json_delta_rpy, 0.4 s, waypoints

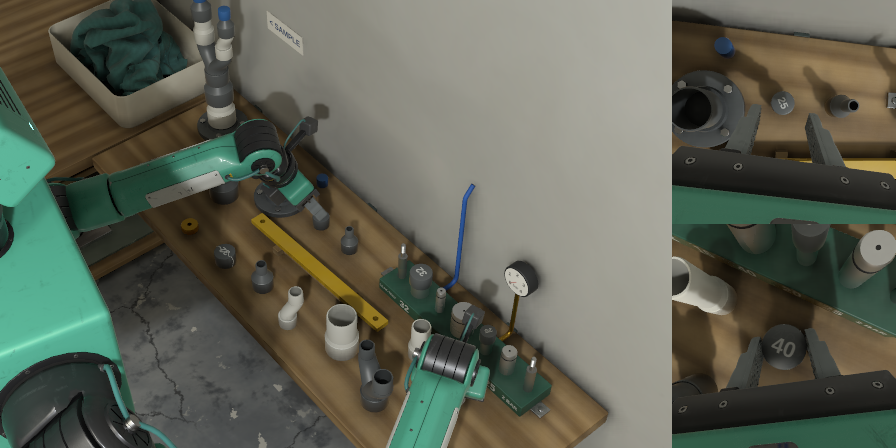R 649 -74 787, 31 33 -89, 71 -70 -1, 46. L 617 360 829, 45 4 -89, 11 -99 1, 49. Base. Camera 49 -854 2190, 31 61 -73, 89 -46 -1

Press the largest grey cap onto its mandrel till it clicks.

{"right": {"position": {"x": -0.5, "y": 0.8, "z": 14.0}, "rotation": {"roll": 0.1, "pitch": 0.0, "yaw": -0.2}, "grip": 0.33}, "left": {"position": {"x": 0.2, "y": 0.3, "z": -0.7}}, "base": {"forward": 0.0, "left": 0.3, "turn_left": 0.0}}
